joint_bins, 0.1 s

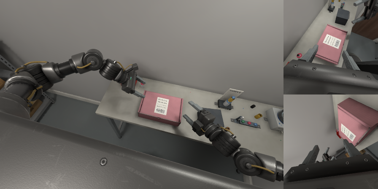R joints 35 52 -98 119 33 -18 -33, 449 -139 204, 70 65 -30, -41 1 -91, 80. L joints 50 42 -63 107 -53 -8 55, 500 114 228, 17 -69 -70, -98 -19 -4, 80. Torso joints 912. Base. Head 15 58. Camera 117 19 794, 52 14 -84, 26 -97 0

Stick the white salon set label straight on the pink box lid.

143 138 130 122 104 147 152 186 119 144 137 138 141 134 133 185 128 128 128 128 128 128
